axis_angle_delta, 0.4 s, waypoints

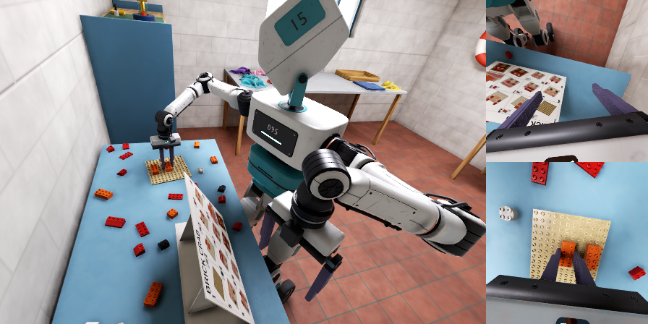R 339 -465 791, 0 0 -100, 98 -20 0, 30. L 419 340 1070, 0 0 -100, 0 100 0, 128. Base. Camera 711 460 1533, -57 -59 -58, -77 63 12

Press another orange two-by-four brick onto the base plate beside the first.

right position: -0.2 0.4 -1.1; gripper: 2.1
left position: 0.0 0.0 0.0
base: 0.0 0.0 0.0
